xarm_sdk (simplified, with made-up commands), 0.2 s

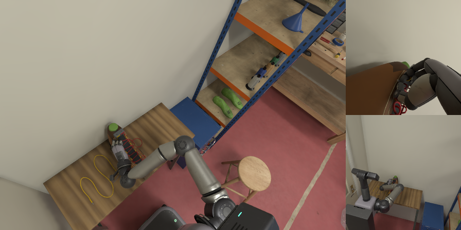R 596 -68 154, 65 -52 -55, 66 3 75, 0, tips 15 31 90, 16 45 92, 5 37 55, -8 34 50. Base. Camera 251 88 1043, 27 -46 -84, -68 -71 17
arm.set_servo_cartesian([595.7, -67.8, 153.9, 126.1, 21.3, 66.3])
arm.set_gripper_position(0)
arm.move_thumb(14.7, 31.0, 90.3)
arm.move_index(15.9, 45.0, 91.8)
arm.move_middle(5.2, 36.9, 54.6)
arm.move_ring(-8.5, 34.4, 49.6)
base.move(0.0, 0.0, 0.0)

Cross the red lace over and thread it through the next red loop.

arm.set_servo_cartesian([597.8, -61.8, 152.6, 127.8, 17.5, 71.3])
arm.move_thumb(15.3, 35.0, 88.4)
arm.move_index(16.6, 41.7, 89.9)
arm.move_middle(5.1, 36.9, 54.9)
arm.move_ring(-8.4, 34.6, 49.2)
base.move(0.0, -0.2, 0.0)
